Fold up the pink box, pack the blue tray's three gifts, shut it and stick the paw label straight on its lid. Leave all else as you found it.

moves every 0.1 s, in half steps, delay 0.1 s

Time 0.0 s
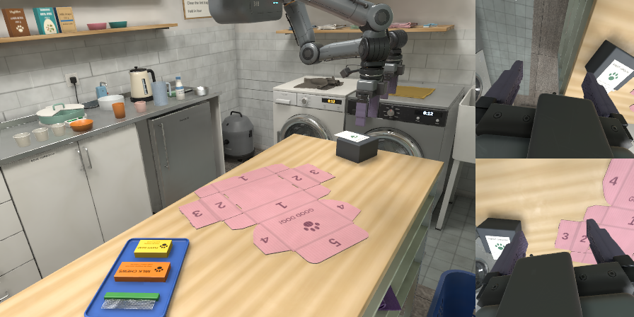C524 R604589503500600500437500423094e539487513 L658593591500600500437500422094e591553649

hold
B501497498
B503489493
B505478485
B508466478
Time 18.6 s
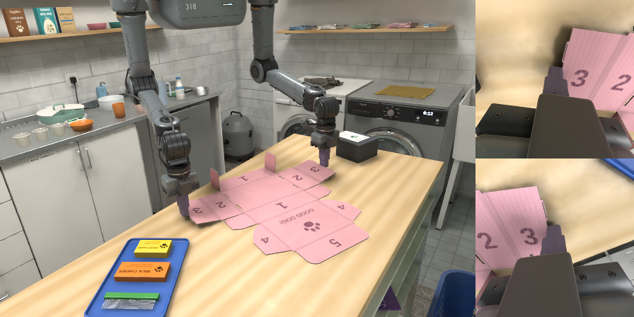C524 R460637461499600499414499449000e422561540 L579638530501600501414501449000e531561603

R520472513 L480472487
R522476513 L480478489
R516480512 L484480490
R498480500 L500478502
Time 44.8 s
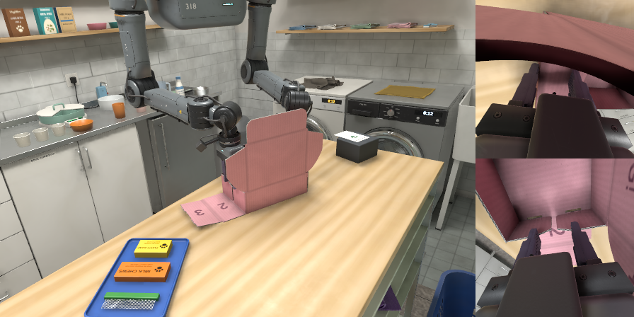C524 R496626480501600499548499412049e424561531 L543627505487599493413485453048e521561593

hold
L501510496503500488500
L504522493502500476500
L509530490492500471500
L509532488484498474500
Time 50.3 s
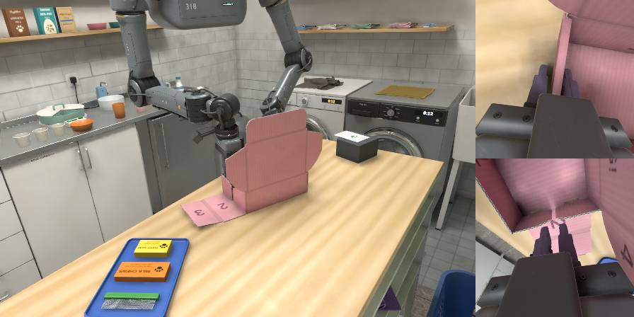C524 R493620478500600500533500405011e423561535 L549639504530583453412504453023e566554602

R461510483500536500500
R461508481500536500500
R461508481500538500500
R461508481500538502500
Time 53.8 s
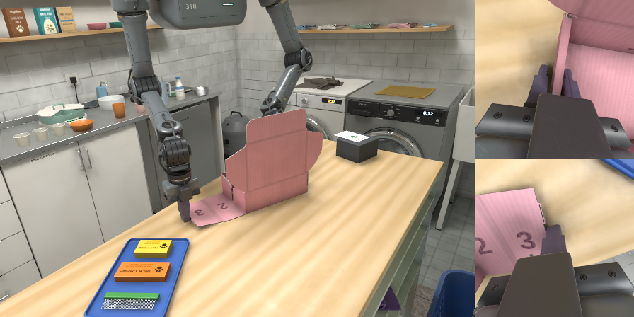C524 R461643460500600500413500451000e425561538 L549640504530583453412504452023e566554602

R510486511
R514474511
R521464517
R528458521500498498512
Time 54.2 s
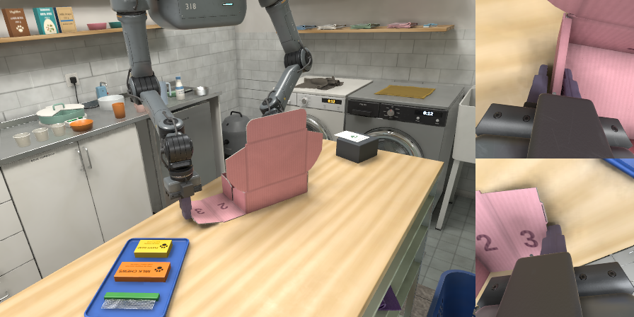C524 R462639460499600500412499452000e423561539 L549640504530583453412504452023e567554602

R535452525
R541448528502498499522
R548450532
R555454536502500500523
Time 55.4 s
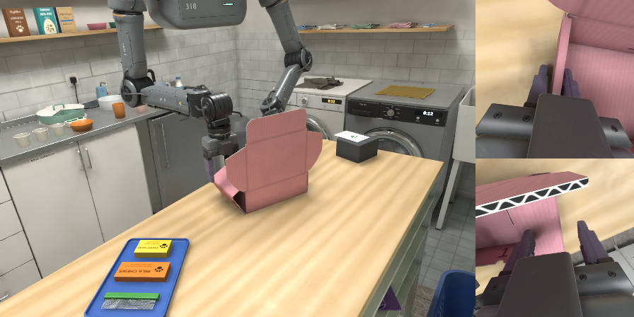C524 R492619477499600500413499451070e421561532 L549640504530583453412504453023e566554602

R528528519504500491500
R516530512508500483500
R507530506510500482500
R504526507510500484478
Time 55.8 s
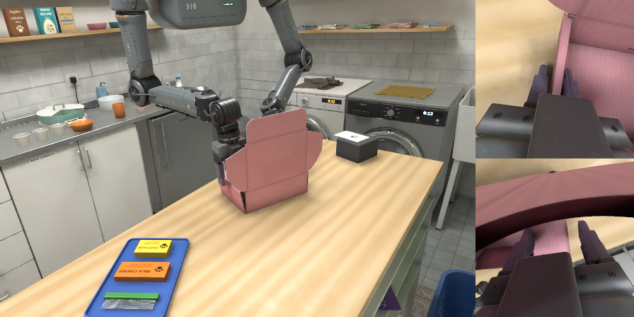C524 R498625480510599505413511452070e429561542 L549640504530583453412504453023e566554602

R508514510
R515504514
R512500509
hold
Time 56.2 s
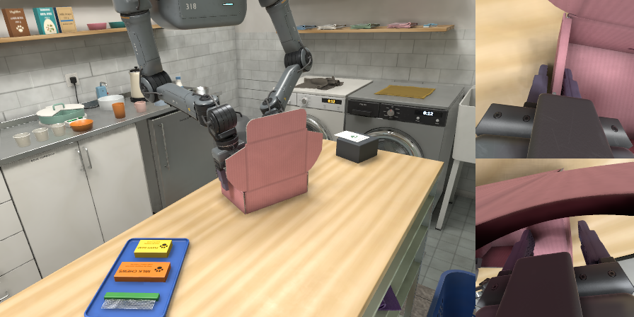C524 R501627482513599507414515452052e433560544 L549640504530583453412504453023e566554602

hold
hold
hold
hold
R500512500492500508500
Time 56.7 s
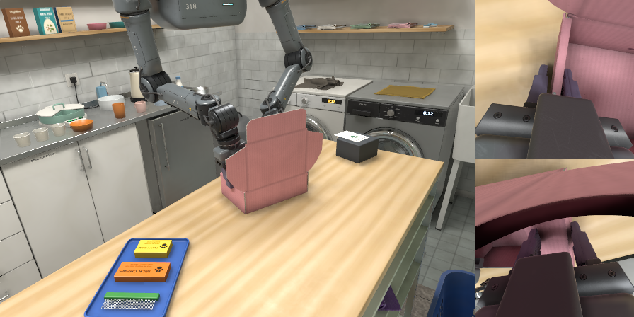C524 R501627482513599507413514452049e433560544 L549640504530583453412504452023e566554602

R501524496482500514500
R505532489473500510500
R505532487467502501500e460502462
R502530490469502491500e462500489
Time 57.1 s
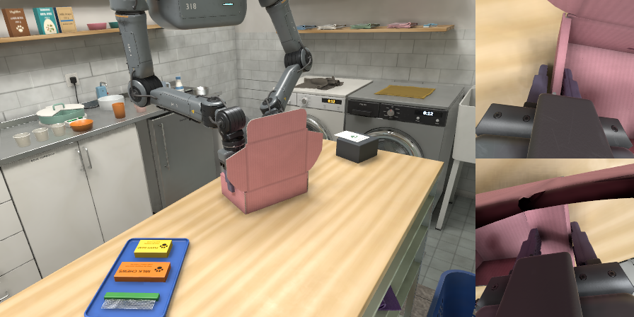C524 R502631480507599489413500451049e423561533 L549640504530583453412504452023e566554602

R500534498470500487496e462498503
R494526499470498487500
R488520497469498491500
R485516494468500495500
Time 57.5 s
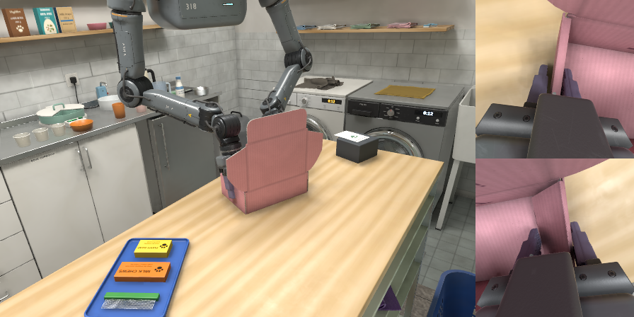C524 R501637478516592464413496451045e415561533 L549640504530583453412504453023e566554602

R485510494470500497489
R485504494477498501500
R486502497486498505493
R489502495
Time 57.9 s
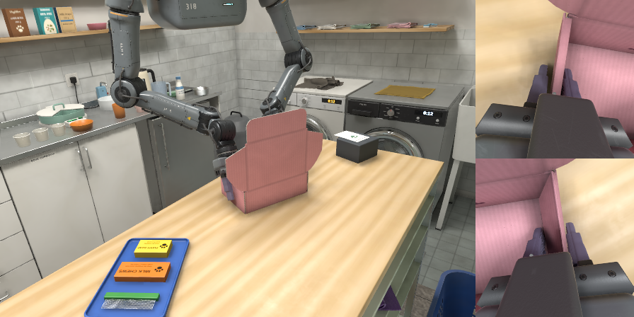C524 R499638477516586452413489451031e413560530 L550640504530583453412504453023e566554602

R491502496499500504490
R491502496
R493502496500502502493
hold
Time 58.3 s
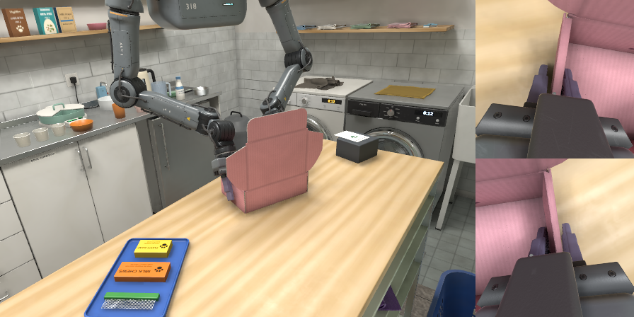C524 R498638477516586452413489451022e412560530 L550640504530583453412504453023e566554602

R493502496497500503500
hold
R492502498497500503490
R494502499498502501490
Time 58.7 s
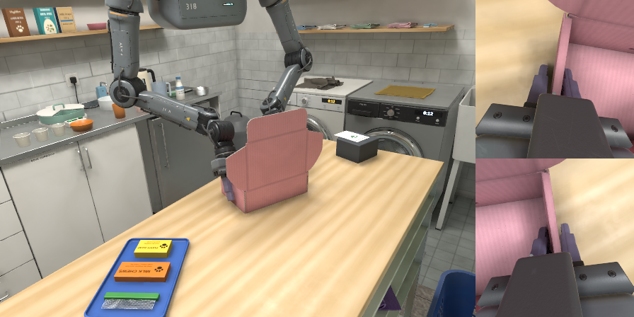C524 R498638476516586452413489451018e412560530 L550640504530583453412504452023e566554602

R494504499497502503491
hold
R498504500500500498500
R501506502507500487500
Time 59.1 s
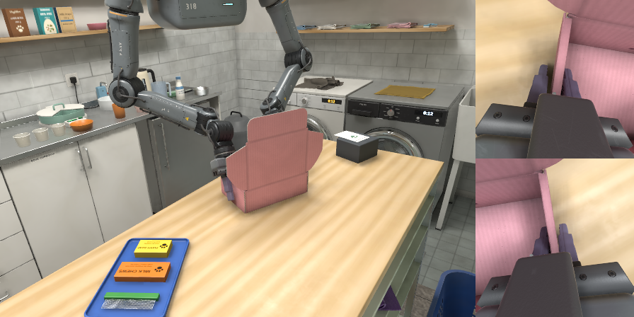C524 R498638476518586453413492451015e411560531 L550640504530583453412504453023e566554602

R501506502506500485504
R500504502496500489504
R500506502490500491500
R498510501487500493500
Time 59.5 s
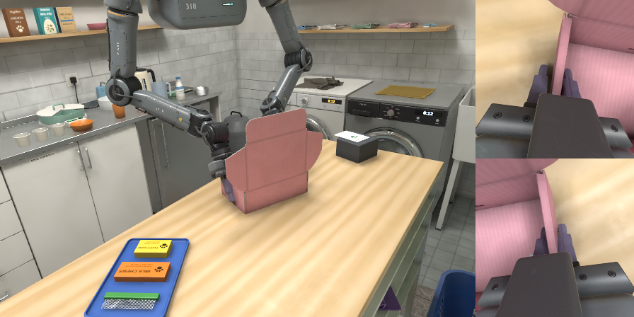C524 R498639476526584453412500452013e408559533 L549640504530583453412504453023e566554602

R497516503489498495500
R497520505
R497526505
R497530505
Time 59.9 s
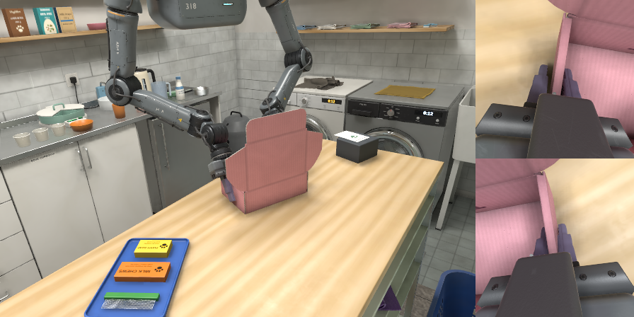C524 R498639476527583451412500452013e408559533 L549640504530583453412504453023e566554602

R497532505
hold
hold
hold
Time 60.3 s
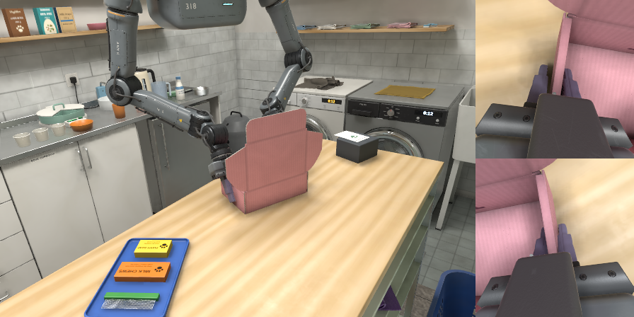C524 R498639476527583451412500452013e408559534 L549640504529583453412504453023e566554602

R495528505493498503510
R493530504490498508500
hold
R495532505
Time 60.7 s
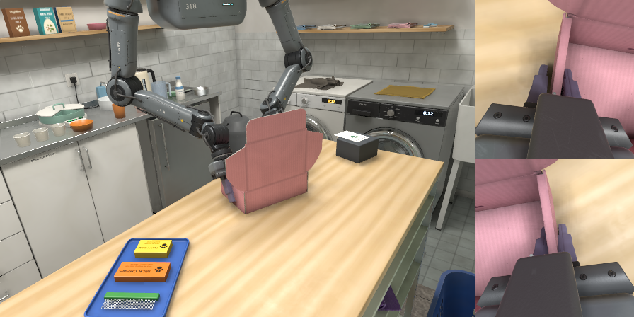C524 R498640476524583451413497451023e409559533 L549640504529583453412504453023e567554602

R495532505
hold
hold
hold
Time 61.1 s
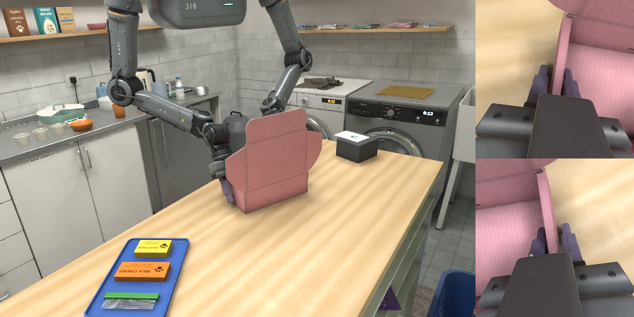C524 R498640476523584451413496451023e409560533 L549640504529583453412504453023e567554602

hold
R497508503490500498511 L499492504497500495511
R497482503e491498496 L499466504
R499446504e481494493 L498430501e527484506
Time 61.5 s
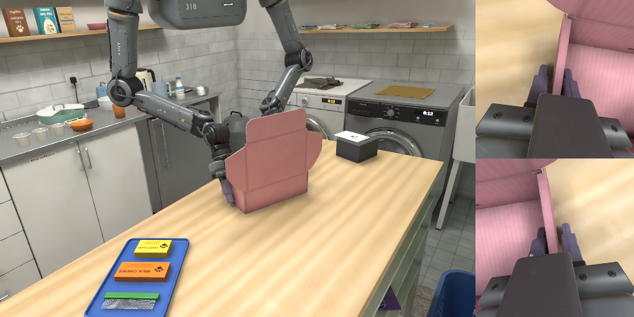C524 R497637477523584450413495451034e409560533 L549634505531582452412506453024e568554603

R503414497e479492493 L500410498e535478508
R501414496 L506420499500502500500e533480510
R491428496498498500540 L509444506502506500500
R476452490501492504540 L512468511508516500500
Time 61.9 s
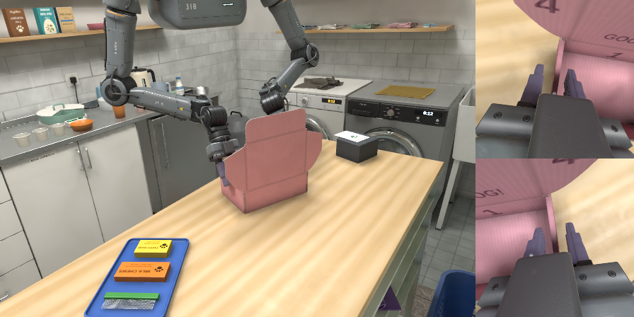C524 R496619476525582449414495450055e403558531 L550619506529583452410506456034e575549605

R459474480504486507540 L513484513513526499500
R439488471508478510531 L517494514515532497500
R422492465509474512500 L518500519517532498500
R419492460511472513500 L518500521516528500500
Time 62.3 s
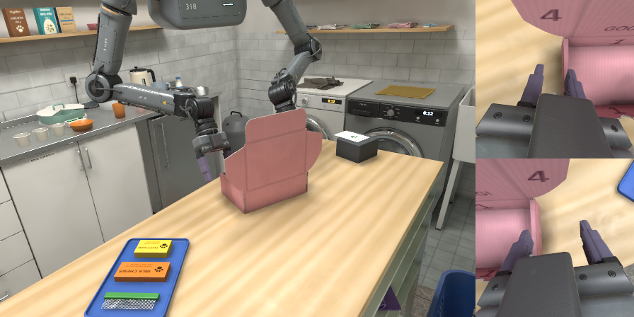C524 R482616469525587458424491436094e390553529 L554617509520588457403511479034e578546613

R428494458511474513500 L520498521515526499500
R433496453509474512500e532510567 L520500519515528499500
R435496444509472512500e591532577 L520500519515530499500
R433498437511472515500e637544548 L521500523516530500500
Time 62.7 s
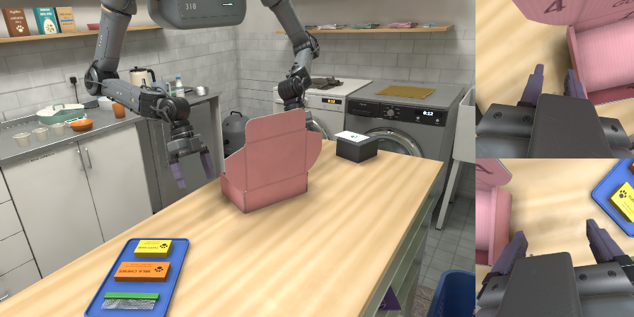C524 R466615458524592470439490421093e395554543 L559617514512592463401513501034e577545617

R434496429513470515500e650542490 L522500522516530500500
R436496423513470515500e641532434 L522500522517532498500
R437494419512470517500e628520399 L523500524517532498500
R437494419510468517500e623504387 L523500524518532500500
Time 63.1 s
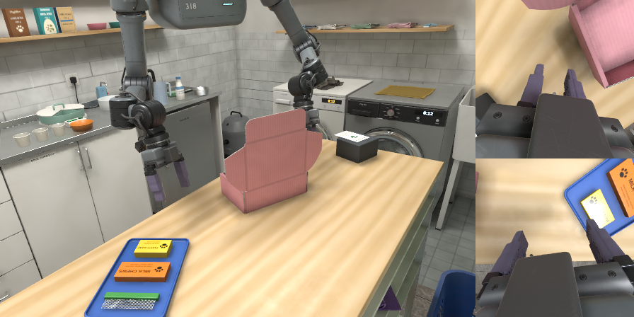C524 R453614444519597482457492410093e426561533 L563617519506596471403513523034e578545615

R439494418511468515500e598488387 L523500524518532500500
R441494420513468515500e551482395 L523500524519532498500
R436490421512470517500e501482406 L523500526519532498500
R440490424510472517500e470484417 L523498524516532500500e539480466
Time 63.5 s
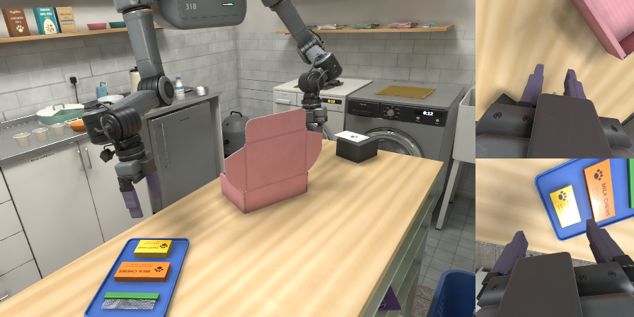C524 R440613428511599495480497402093e438558510 L568616524501599484412509547034e582544609

R451492439507478512500 L523498524516532500500e549470466
R466494459504486509500 L527498525519532498500e545470465
R484496480501494504500 L525498524519532498500e539470466
L522498522515526499500e533472473
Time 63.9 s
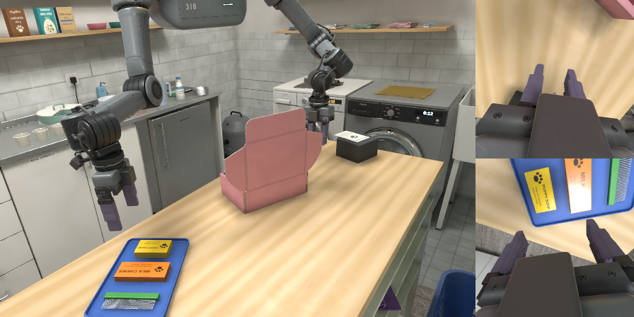C524 R432612419505600500492500400093e432555500 L574615530500600498428501569034e592537602

L511500513508514500500
hold
hold
L500500500
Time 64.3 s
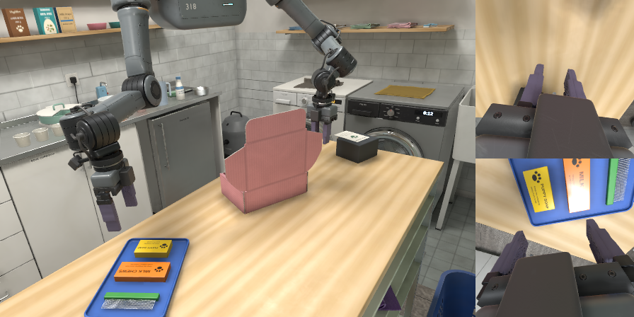C524 R432612419505600499491500400093e432556500 L575615531500600500431500572034e594536600

hold
L500500500
R502502499
hold
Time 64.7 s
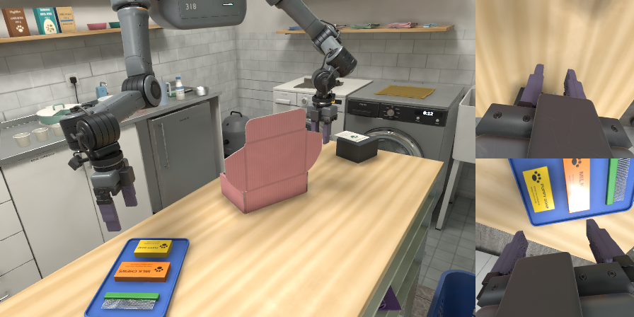C524 R433612418505600499491500400093e432556500 L575615531500600500431500572034e594536600

hold
hold
B502499500
B511492499
B522484498
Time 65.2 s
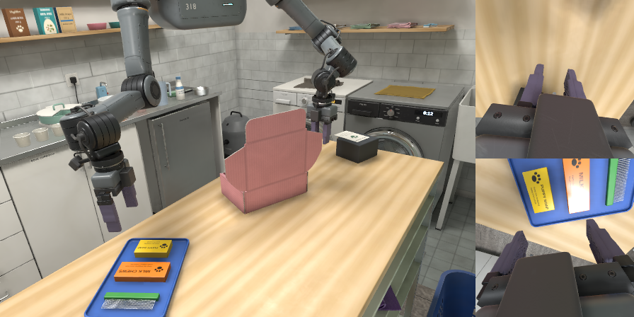C524 R433613418505600500491500400093e432556498 L575615530500600500431500572034e593536598

B528479498
B525482498
B514490499
hold
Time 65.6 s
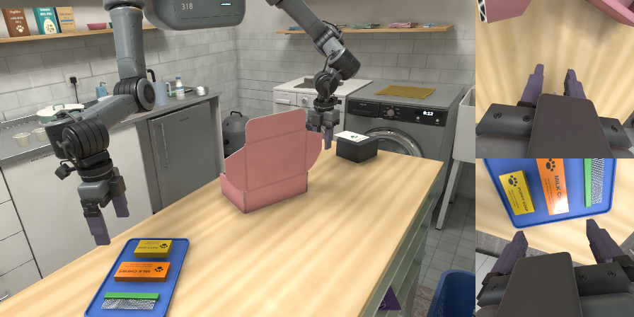C524 R430612404505600499491500400093e430556485 L573615515500600500431500572034e592536585

hold
hold
hold
hold
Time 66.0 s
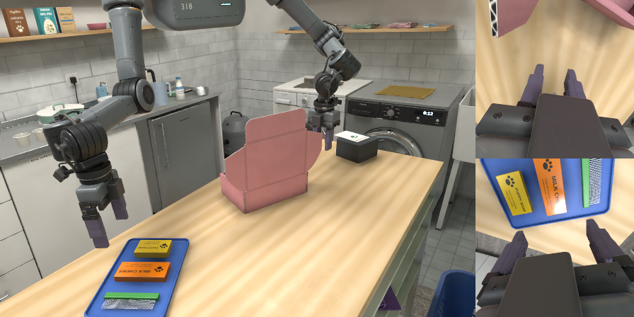C524 R431612405505600499491500400093e430556486 L574615516500600500431500572034e592536585

R500500500
hold
hold
R513516497500500502497
R528536496
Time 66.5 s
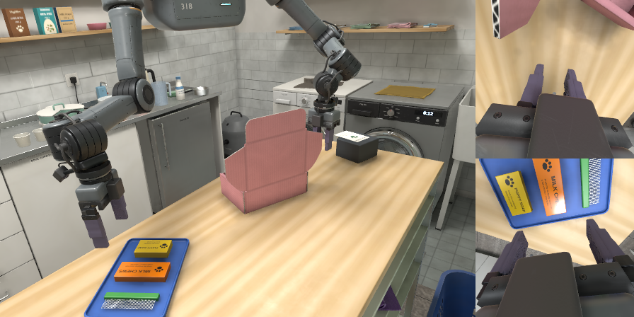C524 R431613404505600499491500400093e429556486 L574615516500600500431500572034e592536585

R542558495501500504500
R553572494501498504500
R548580495501498504500
R538580497499500504497
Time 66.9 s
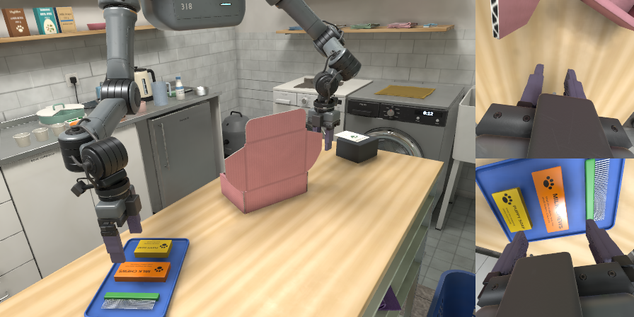C524 R441626403501600501492501400090e419554482 L574615516500600500431500572034e592536585

R519566496
R507550497498500500497
R502534499
R502522500498500500497
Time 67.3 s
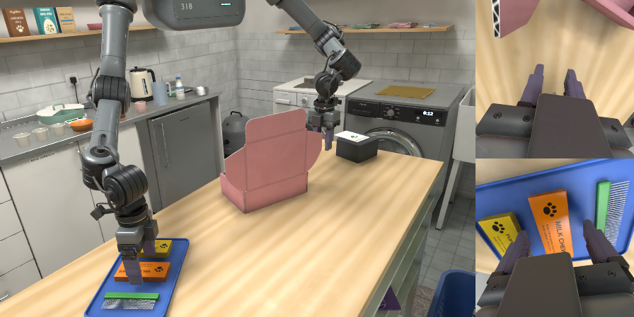C524 R444640403500600500491500400084e417552478 L573615516500600500431500572034e592536585

R500510500
R500504500500500500497
hold
R500498498500500500497
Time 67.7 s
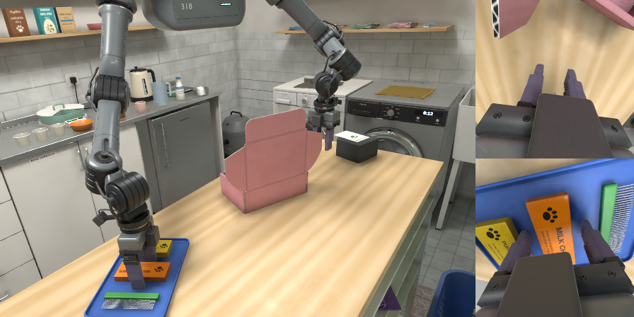C524 R444642403500600500491500400078e417552478 L574615516500600500431500572034e592536585

hold
R500500500500500500497
hold
R500500500500500500497
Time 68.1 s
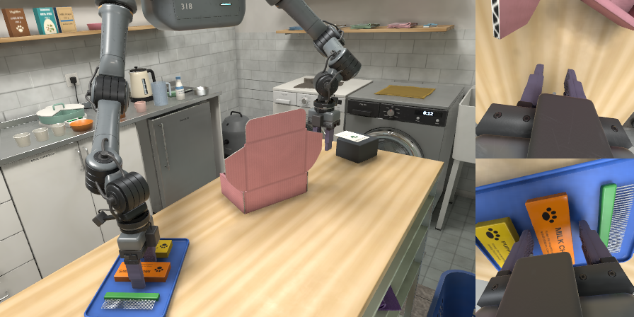C524 R444642403500600500491500400072e417552478 L574615516500600500431500572034e592536585

hold
R500500500500500500497
hold
R500500502500500500497
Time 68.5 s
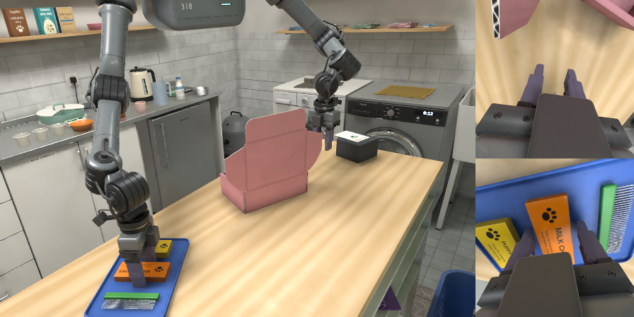C524 R444642403500600500491500400066e417552478 L574615516500600500431500572034e592536585

hold
R500500500500500500497
hold
R500500498500500500497
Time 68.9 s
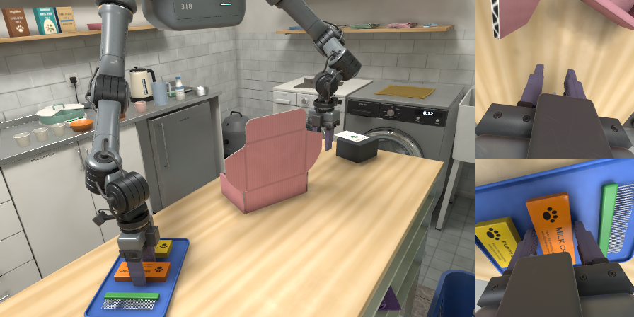C524 R444642403500600500491500400061e417552478 L574615516500600500431500572034e592536585

R500500500
R500500500500500500497
hold
R500500500500500500497
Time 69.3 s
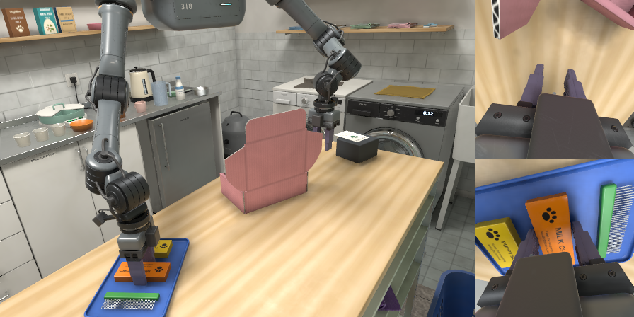C524 R444642403500600500491500400055e417552478 L574615516500600500431500572034e592536585

hold
R500500500500500500497
hold
R500500500500500500497
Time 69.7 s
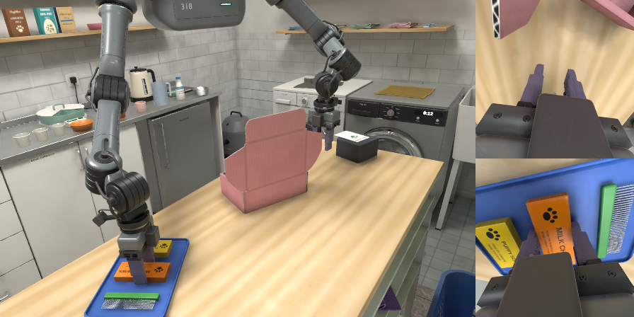C524 R444642403500600500491500400049e417552478 L574615516500600500431500572034e592536585

hold
R500496500
R500480500
R500460500
R502436500
